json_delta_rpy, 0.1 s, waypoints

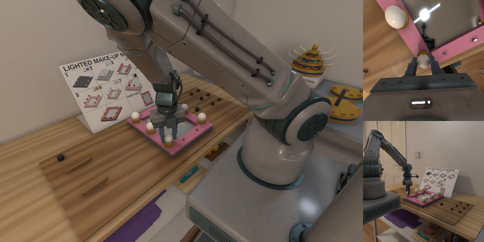R 395 33 72, 1 0 -100, -48 -87 0, 33. Base. Camera 19 410 534, 52 -62 -59, -77 -64 0

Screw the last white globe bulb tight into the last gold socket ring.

{"arm": {"position": {"x": -0.8, "y": -0.3, "z": -1.1}, "rotation": {"roll": 0.0, "pitch": 0.1, "yaw": 36.0}, "grip": 0.48}}
